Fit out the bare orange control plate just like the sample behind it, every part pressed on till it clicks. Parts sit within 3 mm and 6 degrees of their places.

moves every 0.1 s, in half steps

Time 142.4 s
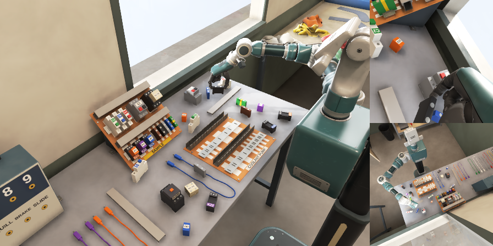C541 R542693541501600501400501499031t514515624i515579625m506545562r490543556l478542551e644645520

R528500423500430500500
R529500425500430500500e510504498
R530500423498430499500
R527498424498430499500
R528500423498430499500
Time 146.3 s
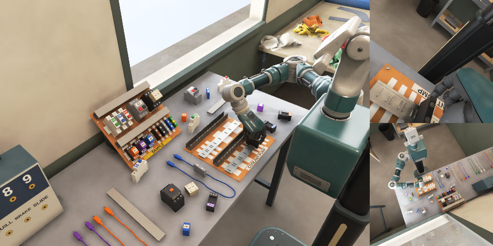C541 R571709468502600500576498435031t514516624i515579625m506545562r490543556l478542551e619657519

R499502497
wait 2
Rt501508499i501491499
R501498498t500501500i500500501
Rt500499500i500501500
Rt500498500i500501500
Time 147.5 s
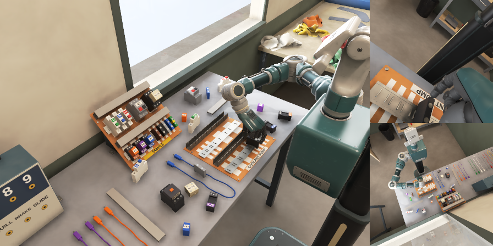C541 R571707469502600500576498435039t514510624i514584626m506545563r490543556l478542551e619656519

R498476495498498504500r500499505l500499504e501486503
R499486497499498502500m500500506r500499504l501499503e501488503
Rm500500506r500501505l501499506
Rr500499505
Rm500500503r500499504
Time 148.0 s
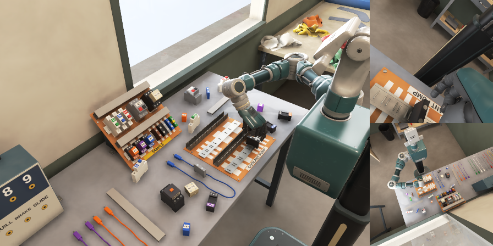C541 R571703468501600499577499436039t515509624i514584625m506544573r490541564l479539558e618654520

Rt500503500i501497500
Rt500509500i501492500r500500501
Rt500512500i500488500
Rt500511500i500488500
Rt500509500i500488500
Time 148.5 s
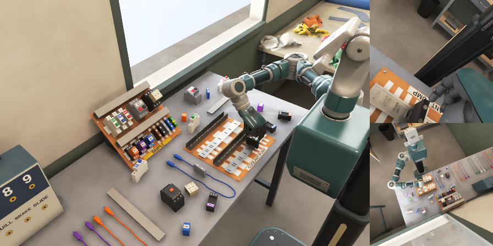C541 R571703468501600499577499436023t515520624i515573625m506544574r490540566l479539559e618654520

Rt500508500i500489500
Rt500509500i500495500
Rt500499500i500498499
Rt500504499i501492498m500500499r500500499l500501499
Rt500502500i500498500m500500501r500500501l500501500
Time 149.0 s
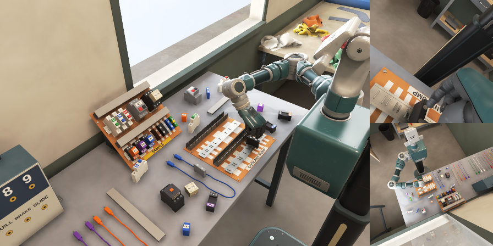C541 R571703468501600499577499436011t515527624i516562625m506544574r490540566l479539559e618654520

Rt500504500i500498500m500499500r499500500
Rt501509498i501494498m500500498r500500498l500500499
R500500496t500499500i500501500m499500500r500500501l500499500
R500504496500496500500t500503499i500497499m499500500r501500500
R499508497500494500500t499497502i499505502m500500502r500500501
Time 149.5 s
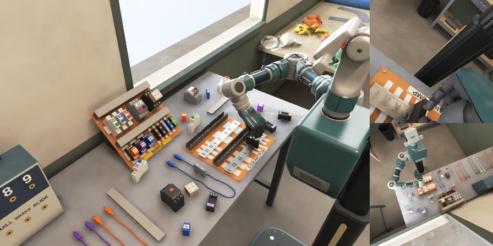C541 R571704468501600499577499436003t515533623i516559624m506544574r490540566l478539559e618655520

R499510497500500500500t500502500i500499500m501500500
R499512497500508500500t500498501i500504501m500500501
R501512498i500502500
R501514498i499503501
R501518498i499504501
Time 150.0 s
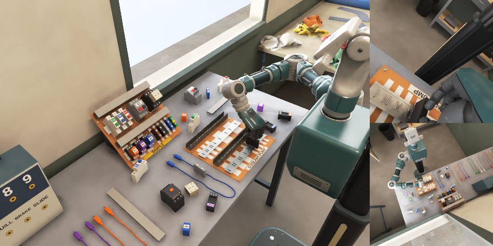C541 R571705468501600499576499435003t515532624i516559624m506544575r490540566l478539559e619655520

R501522498t500498501i499505502
R500528500i499506502
R500532500500502500500t499497501i498506502
R500500500500500500500i498506502
R501500498t499496501i498507502
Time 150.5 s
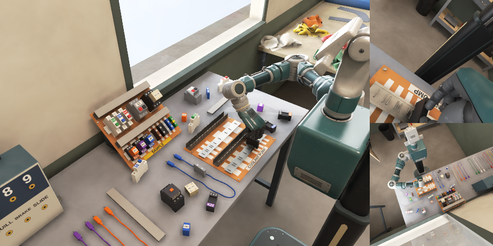C541 R571705468500600499576499434005t515532624i515561625m506544575r490540566l478539559e619656520

hold
Rt501500500i500501500
hold
Ri500501500
Rt500500499i499502499
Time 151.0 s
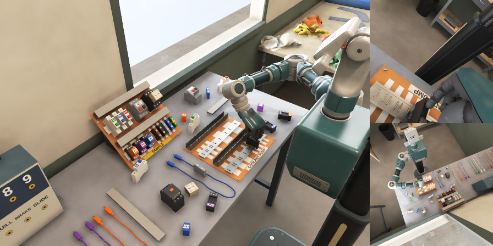C541 R571705468500600499576499435008t515530625i515563626m506544575r490540566l478539559e619656520

R501492498500502500500t500494499i499508499
R501476503500504500500t500487499i499515499
R497452521499512502500t500483500i500517500
R494440546499524502500i500511500
R486452580498540504500t500494500
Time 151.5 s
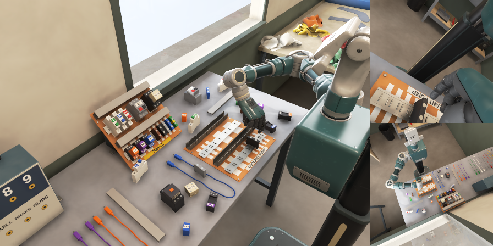C541 R570696475499600498567499426033t515513624i515581625m506544575r490540566l478539559e623652521

R483476605496552503500e564480504
R481492619496560505500e562486501
R479498623497562505500e552494498
R479500623500562504500e541496497
R480500621502562505500e525496499
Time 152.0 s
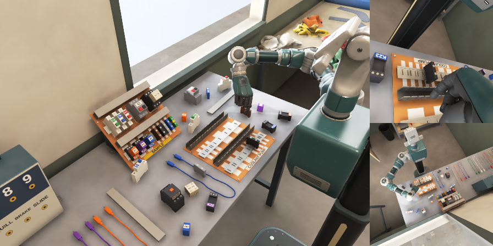C541 R564694507494600497519498402034t515513624i515581625m506544575r490540566l478539559e637649521

R480498621502562505500e519498498
R480500621502562505500e510500498
R480500621504562506500e500500500
R478500620504562506500e493496501
R478498620504562506500
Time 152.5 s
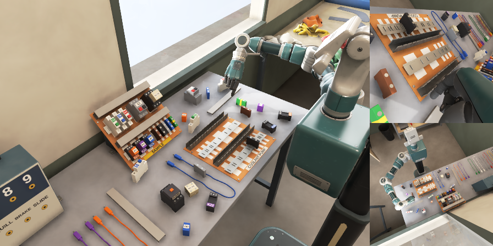C541 R559694540489599503463499407034t515513624i515581625m506544575r490540566l478539559e639648521

R476498621504562506500
R476498619505562504500
R478500616507562503500
R479500601507554503500
R481498582505544503500
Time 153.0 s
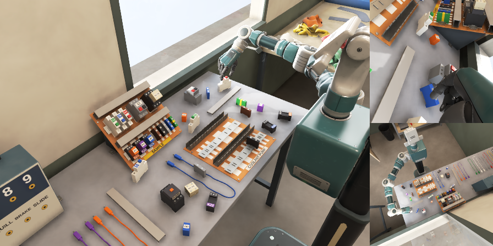C541 R554694570490599511422499438034t515513624i515581625m506544575r490540566l478539559e630648521

R487498551504530502500
R491498524504516502500
R495500506
hold
hold
